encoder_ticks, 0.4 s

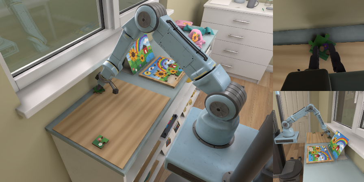R joints 9 52 9 100 -8 -4 -4, 690 -18 834, 53 7 -85, 14 -99 0, 23. Torso joints 529. Base. Camera 72 604 1504, 40 -67 -63, -86 -51 0
2154,2639,2146,3186,1955,2008,2002,23,529,0,0,2048

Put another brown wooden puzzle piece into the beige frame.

2159,2634,2148,3190,1953,2009,2000,8,529,0,0,2048
